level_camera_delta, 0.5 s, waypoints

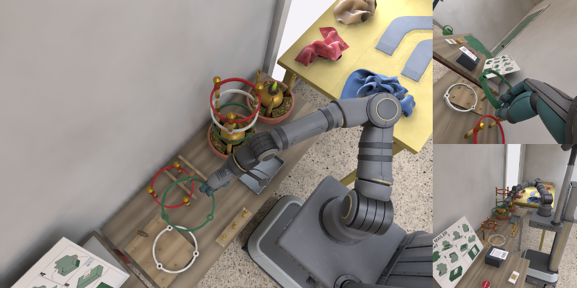R -29 849 205, -28 95 -13, -85 -31 -42, 3, tips 12 32 104, 20 46 106, 5 48 105. Base. Camera 1106, -1 92 39, 100 2 0

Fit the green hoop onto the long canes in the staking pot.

R599355615500551500497t501512496i499493498m500495498 B500500500
